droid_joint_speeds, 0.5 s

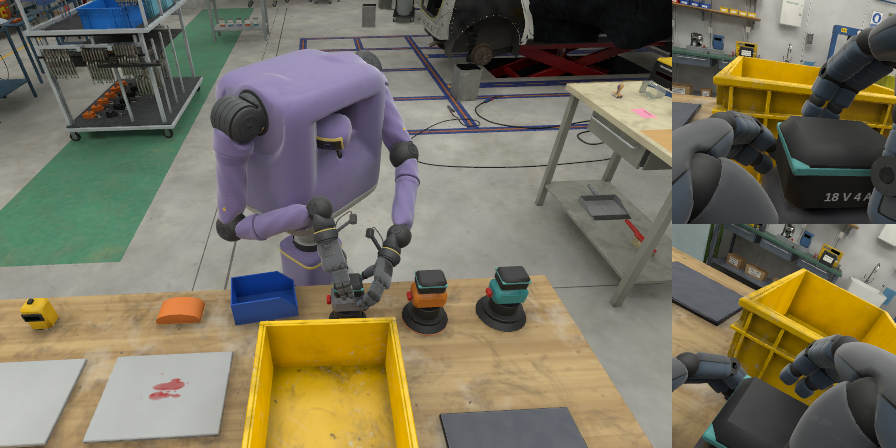R joints -5 15 -20 129 156 88 -109, 392 -243 1038, 28 11 -95, 68 -72 12, 83, tips 17 -11 104, 26 92 107, 7 92 107. L joints 49 -6 -86 49 126 -16 -24, 414 -215 989, -37 -70 -62, -81 56 -16, 83, tips 17 11 104, 26 -92 107, 7 -92 107. Torso joints 537. Camera 908 -836 1828, -54 58 -61, 74 67 -1

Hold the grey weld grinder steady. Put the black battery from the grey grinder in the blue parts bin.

[-0.01, 0.00, -0.02, -0.11, -0.02, -0.10, 0.06, 0.00, 0.000, 0.000, 0.000, 0.000, 0.000, 0.000, 0.000, 0.000, 0.000, -0.11, -0.12, 0.13, -0.19, -0.01, -0.06, -0.18, 0.00, 0.000, 0.000, 0.000, 0.000, 0.000, 0.000, 0.000, 0.000, 0.000, 0.000]
